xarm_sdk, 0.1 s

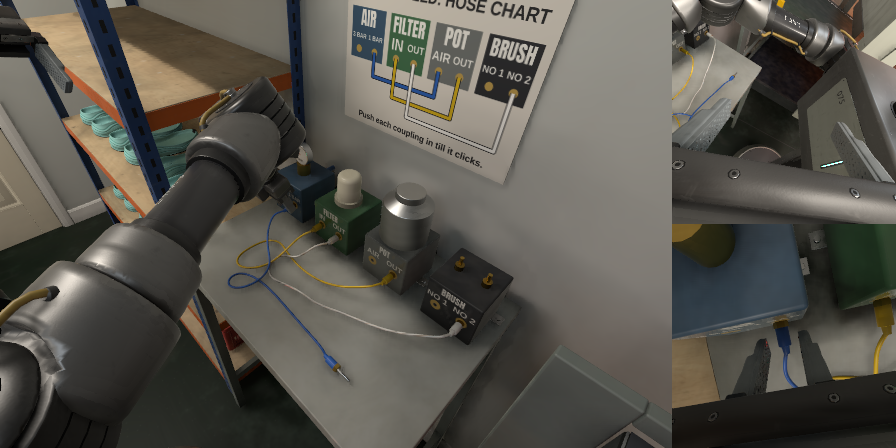R 685 -72 67, 38 -14 -91, -35 -94 0, 32. L 322 76 462, -24 -83 -50, -96 13 24, 110. Camera 82 -489 631, 69 31 -66, 43 -90 2
right.set_servo_cartesian([685.1, -72.1, 67.2, -179.8, -23.8, -20.6])
right.set_gripper_position(246)
left.set_servo_cartesian([321.7, 75.6, 462.1, 153.8, -56.4, -75.6])
left.set_gripper_position(850)

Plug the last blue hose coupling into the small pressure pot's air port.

right.set_servo_cartesian([650.8, -80.9, 83.0, -179.8, -23.8, -29.1])
left.set_servo_cartesian([320.8, 75.7, 462.3, 153.9, -56.4, -75.7])
